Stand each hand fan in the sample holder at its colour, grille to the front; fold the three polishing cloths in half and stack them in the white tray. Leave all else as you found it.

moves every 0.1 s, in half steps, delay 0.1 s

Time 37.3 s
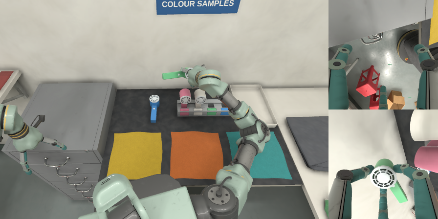C551 R531660440480551584422543455050t500468646i529517646m471517646e587668357 L374679343500600500596500526142t500582647i571459647m429459647e344640283

R599500517567480430500
R593508504563488426500
R587516492558494421500
R575522474553498418500
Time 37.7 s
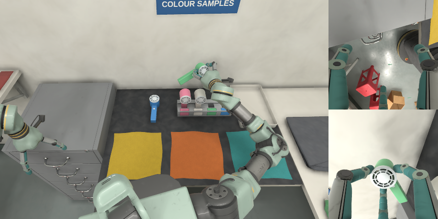C551 R548660443486525596452583471050t500468646i529517646m471517646e601673343 L374679343500600500596500526142t500582647i571459647m429459647e344640283

R566526460547502415500
R552530444541504412500i479491492m520489492
R540532430536506411500
R528534422531506414500
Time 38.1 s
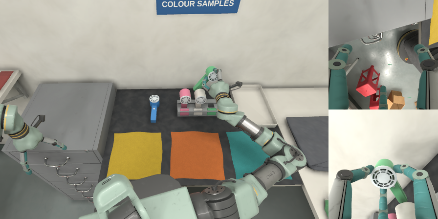C551 R558665437493505600497600495050t500469646i529517646m471517646e611672330 L374679343500600500596500526142t500582647i571459647m429459647e344640283

R518536420526506421500
R510536427521504437500
R504534440514502452500
R501526458510502467500
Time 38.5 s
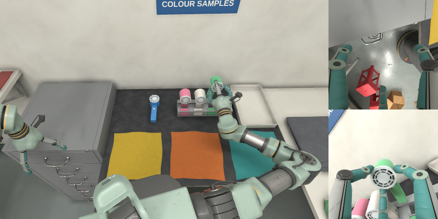C551 R562671424495493600539592508050t500469646i528518646m471517646e617667321 L374679343500600500596500526142t500582647i571459647m429459647e344640283

R500520476505502481500
R500514488
hold
hold
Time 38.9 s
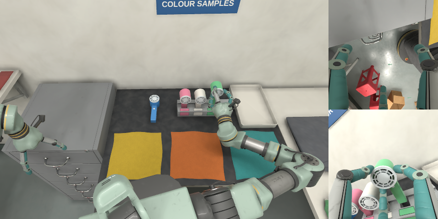C551 R562674420495491599550586510050t500469646i528518646m471517646e618666319 L374679343500600500596500526142t500582647i571459647m429459647e344640283

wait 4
R498496498
Ri480489492m521490492
hold
hold
hold
R498498498500500498500
R498500498
R498504498498500498500
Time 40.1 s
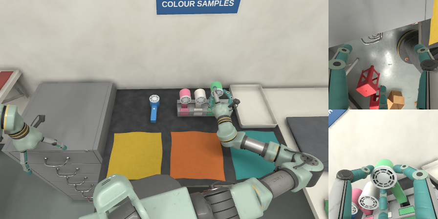C551 R561675420495491599550586510050t500469646i529517646m471517646e618667319 L374679343500600500596500526142t500582647i571459647m429459647e344640283

R501512496m522490491
R501518496
R501528496
R500536498
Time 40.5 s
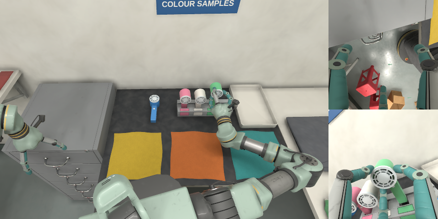C551 R561677420495492600551586510050t500469646i529517646m471517646e618667319 L374679343500600500596500526142t500582647i571459647m429459647e344640283

R500542498
R500542498
R500532498
R498522498
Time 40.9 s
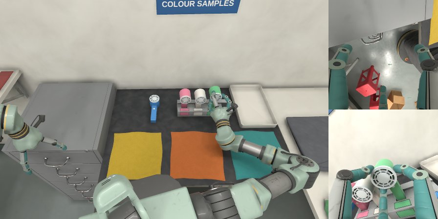C551 R561683420495492600551586509050t500469646i529517646m471517646e617671318 L374679343500600500596500526142t500582647i571459647m429459647e344640283

hold
hold
hold
hold
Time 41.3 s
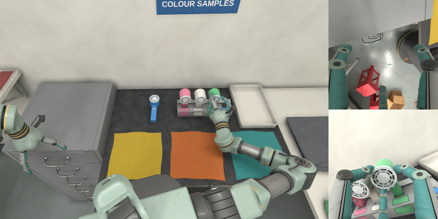C551 R561687420495492600551586510050t500469646i529517646m471517646e617673318 L374679343500600500596500526142t500582647i571459647m429459647e344640283

Rt500507498i489495497m511495497
Rt500500499i499500500m501500500
Rt500498500i501501500m499501500
Rt500497500i502501500m498501500
Rt500496501i503501500m498501500
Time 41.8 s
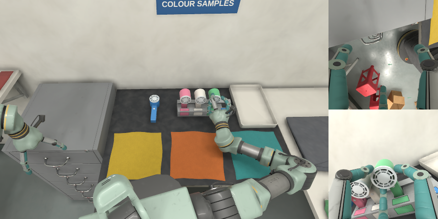C551 R561687420495492600551586509054t500467646i530519646m469518646e617674318 L374679343500600500596500526142t500582647i571459647m429459647e344640283

Rt500492501i507503500m494503500
Rt500484501i513507500m486507500
Rt500481500i516509500m484509500
Rt500485500
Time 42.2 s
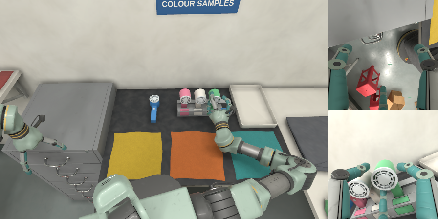C551 R561686420495492600551586510070t500458647i537522647m463522647e617673318 L374679343500600500596500526142t500582647i571459647m429459647e344640283

hold
hold
hold
R501498494
R502498488
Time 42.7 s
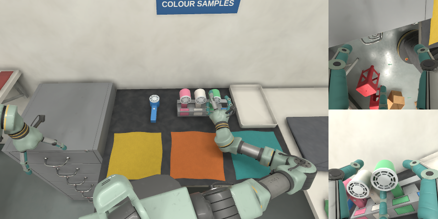C551 R561686420495492600551586510097t500443647i549529647m451528646e616674318 L374679343500600500596500526142t500582647i571459647m429459647e344640283

R499496480498498500500
R495488473494496501500
R483476469487492502500
R467460466479488505500
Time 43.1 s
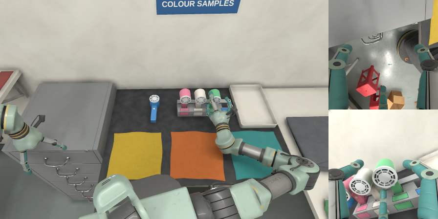C551 R561686418494494600550586509097t500443647i549529647m451528646e617671317 L374679343500600500596500526142t500582647i571459647m429459647e344640283

R452446472471482503500
R436436481463478504500
R424434491457474503500
R417438500457474501500
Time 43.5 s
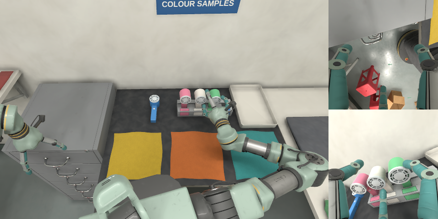C551 R554680414487507599548588501097t500443647i549529647m451528646e620662317 L374679343500600500596500526142t500582647i571459647m429459647e344640283

R412444505458476499500
R405452510456476497500
R391460518452476494500
R376468525447476491500
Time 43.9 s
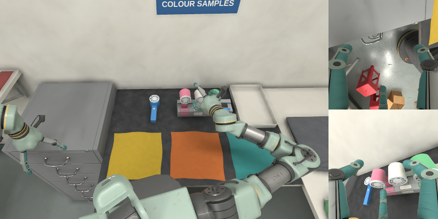C551 R539671415473533591549585484098t500443647i549529647m451528646e616663326 L374679343500600500596500526142t500582647i571459647m429459647e344640283

R360482533441480488500
R353496540440486486500
R354514544438496485500
R362532549438506485500
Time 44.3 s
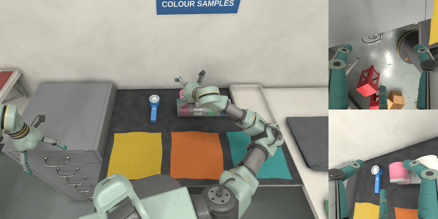C551 R520669420467558575556576466098t500443647i549529646m451528646e596666350 L374679343500600500596500526142t500582647i571459647m429459647e344640283

R374554551438516485500
R385572555437526487500
R401584556439534490500
R418590555441540492500
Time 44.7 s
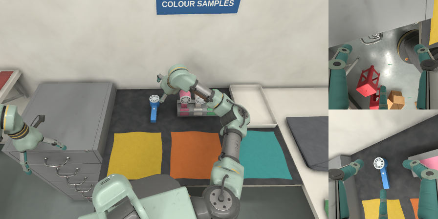C551 R496680430478585548557551435098t500443647i549529647m451528646e568659369 L374679343500600500596500526142t500582647i571459647m429459647e344640283

R437588548448540495500
R452582541456538497500
R469564529468532499500
R481548519478524498500
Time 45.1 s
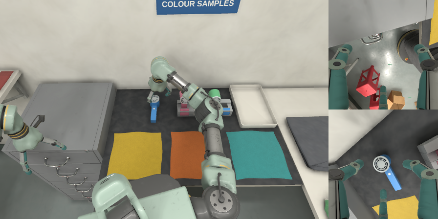C551 R485694437489597524541526413098t500443647i549529646m451528646e542656375 L374679343500600500596500526142t500582647i571459647m429459647e344640283

R492528511488514500500
hold
R502502500
hold
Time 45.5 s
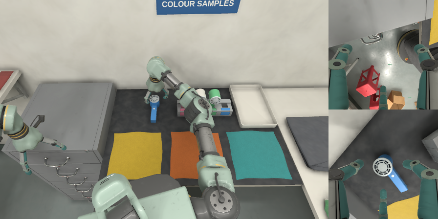C551 R483699439491598517534519408098t500443647i549529646m451528646e532656375 L374679343500600500596500526142t500582647i571459647m429459647e344640283

R503498496
hold
R503500496t500508500i494496500m506496500
R502508498500502500500t500513500i490493500m511494500
R502518500i490494500m511494500
R501532504t500511500i490494500m510494500
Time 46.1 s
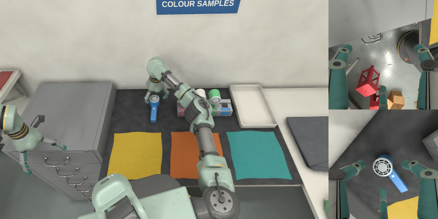C551 R483700439491598517534519408085t500450647i544525647m456525646e532656375 L374679343500600500596500526142t500582647i571459647m429459647e344640283

R499544506t500511500i490494500m510494500
R499548506t500512500i490494500m510494500
R499544506t500503499i497498499m503498499
R499534504t500508498i490495498m509494498
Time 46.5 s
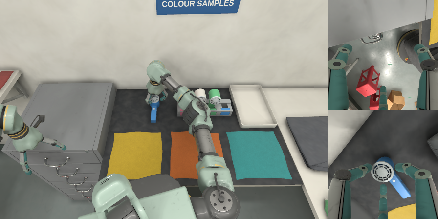C551 R483706441491598517533519408057t500464647i532518647m468518647e530659375 L374679343500600500596500526142t500582647i571459647m429459647e344640283

R500526500i493496498m507496498
Ri493496498m508496498
Rt500507498i492495498m509495498
Rt500508498i491494498m510494498
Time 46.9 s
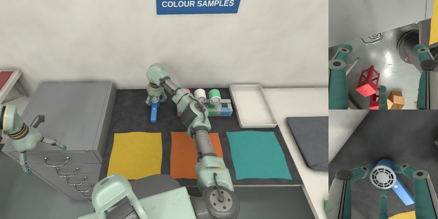C551 R482710442491598517533519408052t500466646i529517646m471517646e529661375 L374679343500600500596500526142t500582647i571459647m429459647e344640283

Rt500509497i490494497m511494497
Rt500510498i489493497m512493497
Rt500511497i487493496m513492496
Rt500512497i486492496m514492496
Ri485491495m515491495
Rt500513496i484491495m516490495
Rt500514495i483490494m517490494
Rt500515495m518489493
Rt500516495i481489493m519489493
R503506496i481488493m520488493
hold
R503502496
R503494496
R503478494
R504458490
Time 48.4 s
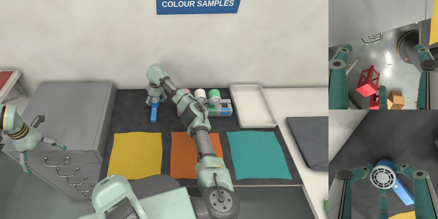C551 R482710441491598517533519408050t500467646i528516645m471517646e528661375 L374679343500600500596500526142t500582647i571459647m429459647e344640283

R507428485
R508402479
R515382474508500501500
R523370470514500502500
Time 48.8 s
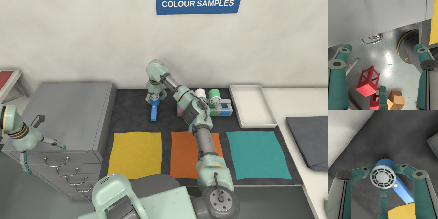C551 R483702440491598517533519408050t500467646i529516646m472517646e531657375 L374679343500600500596500526142t500582647i571459647m429459647e344640283

R542366469524500502500
R558364469534498502500
R576370470546498502500
R590376473554498503500
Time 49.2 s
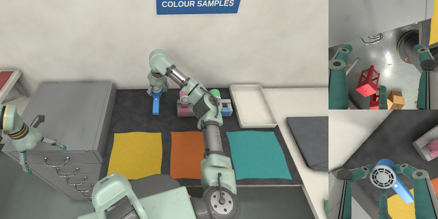C551 R487681436490595529533530411050t500467646i529516646m472517646e543649375 L374679343500600500596500526142t500582647i571459647m429459647e344640283

R602384473562498503500
R608390474568496504500i480489492
R616398473575496501500
R620404472577498501500
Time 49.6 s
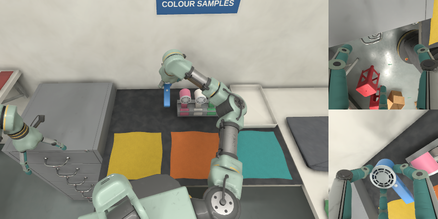C551 R503661433489580558534558426050t500467646i529516646m472517646e565647371 L374679343500600500596500526142t500582647i571459647m429459647e344640283

R627414471581500500500
R631424472585500500500
R637438473585502498500
R641448473585504498500
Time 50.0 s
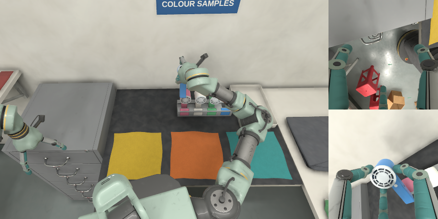C551 R523646430488547587534585459050t500467646i529516646m471517646e587653359 L374679343500600500596500526142t500582647i571459647m429459647e344640283

R643462472580504497500
R641476471572504496500
R641494471558502496500
R641508471543500497500
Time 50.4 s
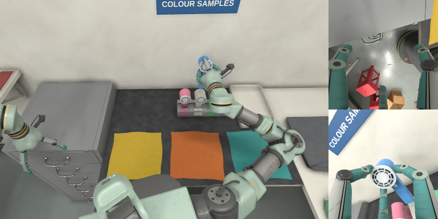C551 R546639426491504600534594499050t500467646i528516646m471517646e610659336 L374679343500600500596500526142t500582647i571459647m429459647e344640283

R635528472529500497500
R622544474517498497500
R601562479
R582576484
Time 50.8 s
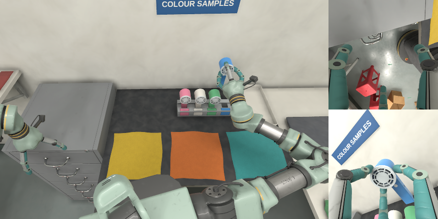C551 R569642422492484598535592518050t500467646i528516646m471517646e622647313 L374678343500600500596500526142t500582647i571459647m429459647e344640283

R557590489i480489492m519487492
R536598492
R517600495
R507596495
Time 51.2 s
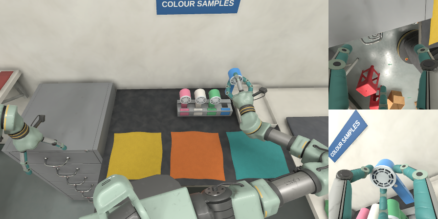C551 R580656420491483598536591519050t500467646i528517646m471517646e623642308 L374679343500600500596500526142t500582647i571459647m429459647e344640283

R501584496
R498568498
R498548498
R498530498
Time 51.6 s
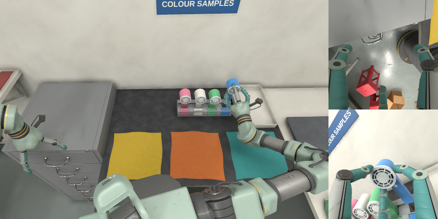C551 R581671420491483598536591519050t500467646i528517646m471517646e623648311 L374679343500600500596500526142t500582647i571459647m429459647e344640283

R500516498
hold
hold
hold
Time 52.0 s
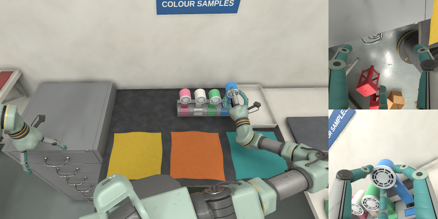C551 R581676420491483598536591519050t500467646i528517646m471517646e622650313 L374679343500600500596500526142t500582647i571459647m429459647e344640283

R498496498
hold
R496500497498500500500
R496504499
R496510499
R498518500
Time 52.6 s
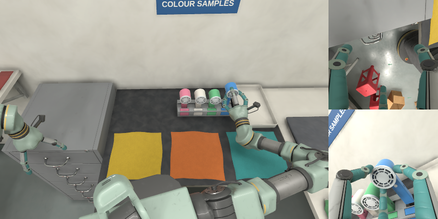C551 R580676420491484598536592518050t500467646i528517646m471517646e622650313 L374679343500600500596500526142t500582647i571459647m429459647e344640283

R498526498
R498534498
R498538498
R500538498
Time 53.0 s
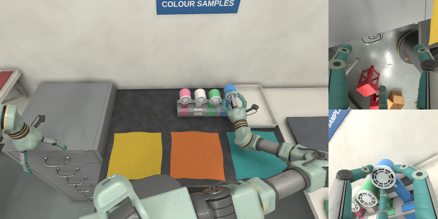C551 R580681420491484598536592518050t500467646i528517646m471517646e622653314 L374679343500600500596500526142t500582647i571459647m429459647e344640283

R500530498
R501520496
hold
hold
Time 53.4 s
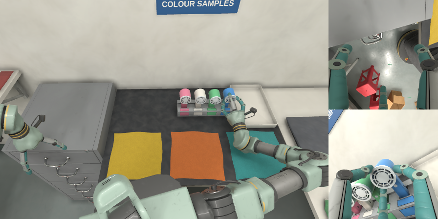C551 R580687420491484598536592518050t500467646i528517646m471517646e621656315 L374679343500600500596500526142t500582647i571459647m429459647e344640283

Ri481488492m520488491
hold
hold
Rt500508498i490494497m510493497 L501500496503494496500t500492500i493504500m507504500
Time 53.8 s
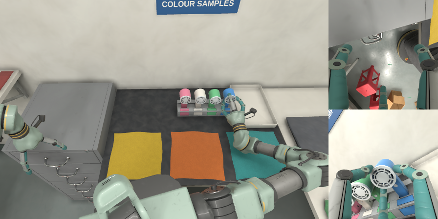C551 R580687420491484598536592518050t500467646i529516646m471517646e621656316 L374679343500600500596500526142t500582647i571459647m429459647e344640283

Rt500501500i499500500m500500501 L503504492504488490500t500488500i489506500m511506500
R499498492t500499500i501501500m499500500 L510512490507476481500t500489500i490506500m510506500
R499498484500500500500t500497500i502501500m498501500 L520518487509464473500t500492500i491505500m509505500
R498500473497500504500t500496500i503501500m497501500 L537526488510450463500t500494500i490506500m510506500
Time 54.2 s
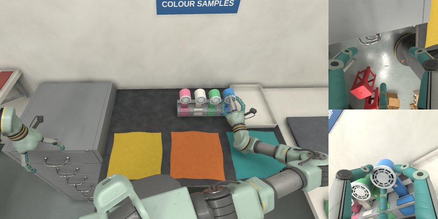C551 R580687420491484598536592518054t500466647i530518646m469518647e621656315 L376680343506600502594494534123t500570647i560465647m440465647e343642282

R494502464492500509500t500492500i507503500m494503500 L556532493509436457500t500495500i490506500m510506500
R487504459484500522500t500493500i507504500m493504499 L579538501504426454500t500494500i491505500m509505500
R479506456478500533500t500495500m495503499 L600540511497420457500t500493500i490506500m510506500
R469506458470500548500m498501500 L620540524488416463500t500492500i490506500m510506500
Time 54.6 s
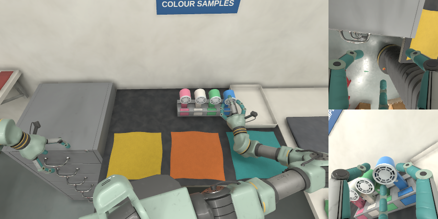C551 R579688414492489599530595513069t500458647i536521646m463522646e622654314 L386685342526596512573472563100t500562647i549472647m451472647e342652276

R458508458462500558500 L634540535479414470500t500492500i490506500m510506500
R450506463454502567500t500499500 L641540544471414479500t500492500i490506500m510506500
R445506464451506573500 L638542550467414490500t500491500i490506500m511506500
R443504466448510576500 L629544552465414502500t500492500i491505500m509505500
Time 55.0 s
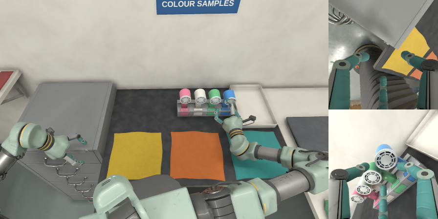C551 R573690408493508599497600492072t500457647i538522646m462522647e623649312 L407692348534593516531473591074t500552647i536479647m464479647e345663286

R443506466448516576500 L617546552463414512500t500489500i495503500m505503500
R443504466449520574500 L597548551464414518500t500488500i496502500m503502500
R441506466449526572500 L577548548467418525500i499501500
R439506465449530572500 L556544540471426527500t500493498i488507496m512507496
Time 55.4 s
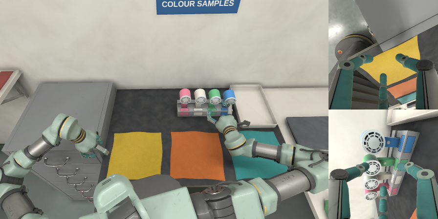C551 R564692403493533594455583468072t500456647i538522646m462522647e623647312 L425700357521597509485494599055t500538647i529483647m471483647e359668309

R439508467447536570500 L537536533477438527500t500496500i499500500m501500500
R441506468448540566500 L523526522484454522500e550480553
R439508467448544564500e468550566 L510518514491470515500e529480531
R439506465449548560500 L503510507496484510500
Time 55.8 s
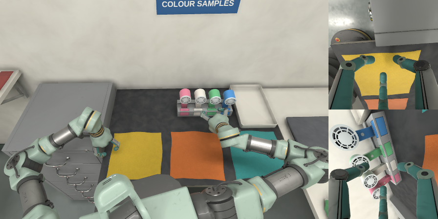C551 R555694399494553585424553461072t500456647i538522646m462522647e621653317 L431706362507600502456501590046t500533647i526485646m474485646e371666323

R439508465448552556500
R439508467448556552500 Li501500500
R441508468449560550500
R440508470450566546500
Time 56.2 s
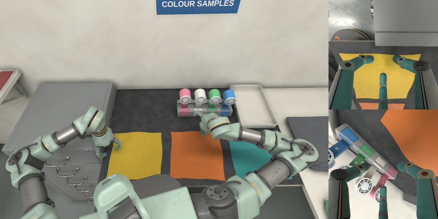C551 R544696393495575566402510481072t500456647i538522646m462522647e614660329 L431708363502600500449501586049t500533647i528484647m472484647e373664325

R441508468451568540500
R440506470449572536500
R441506468450574532500
R439508467451576526500
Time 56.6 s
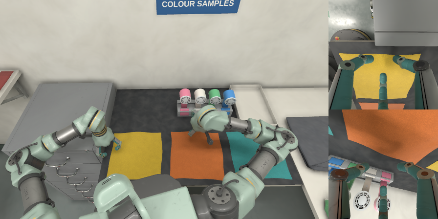C551 R535698388496590544403487519072t500456647i538522646m462522647e604662343 L431708363502600500449501586049t500533647i529484647m472484647e373664325

R435510465452578522500
R427512461455576517500
R420512458457574515500
R409516450462566510500
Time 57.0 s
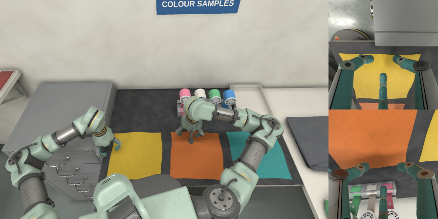C551 R524701382498598520422486561072t500456647i538522646m462522647e594658354 L431708363502600500449501586049t500533647i529484647m472484647e373664325

R400518444468556507500
R393520439475542504500
R389520438484528501500e398506553
R396520442490516500500
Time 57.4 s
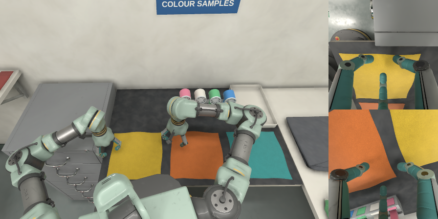C551 R508704373498600502445497584072t500456647i538522646m462522647e580655364 L431708363502600500449501586049t500533647i529484647m472484647e373664325

R411516448
R434512460
R454506470
R474504483
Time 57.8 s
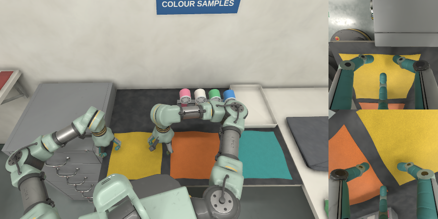C551 R494707365498600499449500586072t500456647i538522646m462522647e565655370 L431708363502600500449501586049t500533647i529484647m472484647e373664325

hold
hold
R500498498
hold
hold
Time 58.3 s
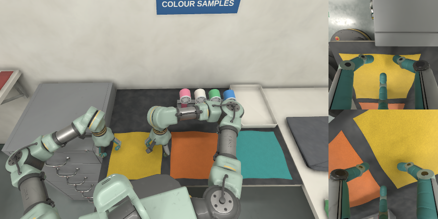C551 R492708364498600499449500586072t500456647i538522646m462522647e562655371 L431708363502600500449501586049t500533647i529484647m472484647e373664325

hold
L501496496
hold
hold
L501496496
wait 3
R500508498t500504500i497498500m504498500 L502508498
R501520496502500502500t500508500i494496500m506496500 L502520498
R501536496t500505499i494496499m506496499 L504538501498498500500
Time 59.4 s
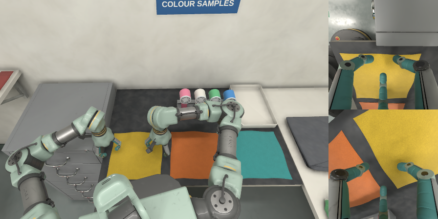C551 R492708364498600499449499586070t500457647i537522646m463522647e562656371 L431708363502600500449501586049t500533647i529484647m472484647e373664325

R503546496t500502500i498499500m502498500 L504546501
R503546496t500505500i496498500m504498500e506552491 L502546500
R503540496t500504501i497498501 L502540498
R500526498t500504500m503498500 L500528498
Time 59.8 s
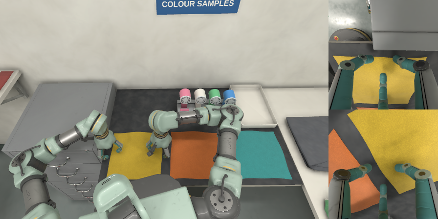C551 R492715363497600500449499586058t500463646i532519646m468518646e563662370 L432715363502600499449502586050t500533647i529484647m472484647e374669324

R500518498t500505499i494497499m507496499 L500518498
Rt500511496i486492495m514492495 L500508498
Rt500499500i499500500m499500500
hold
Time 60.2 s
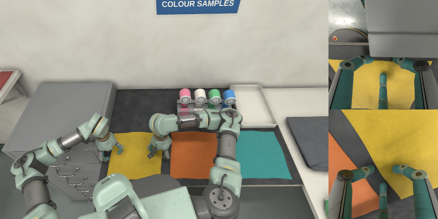C551 R492719363497600500449499586041t500471645i525514645m476514645e563666369 L432718363502600500449502586049t500533647i529483647m472484647e374671324

Ri507504502
Rt500495502m496503502
Rt500496502m497503502 Lt500500499
R498500498t500502501i497498500m503499501 Lt500494500i496503500m505503500
